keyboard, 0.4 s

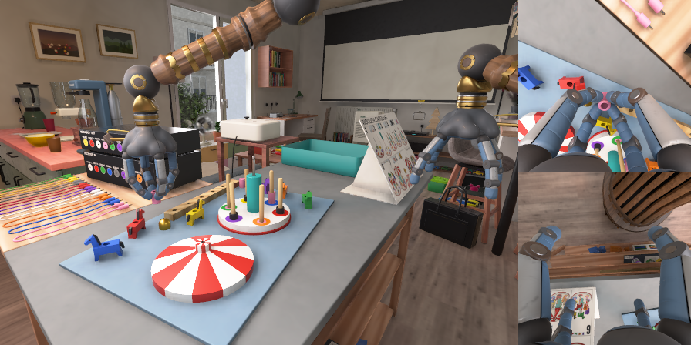R 517 215 682, 0 100 0, -100 0 -3, 195, tips 0 -110 179, 109 0 179, 0 109 179, -109 0 179. L -283 256 693, 0 100 0, -65 0 76, 17, tips 0 17 179, 17 0 179, 0 -19 179, -19 0 179. Base. Camera 346, 0 28 96, 100 0 0

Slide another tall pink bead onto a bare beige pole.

L> d58 r53 w10 e3 x15
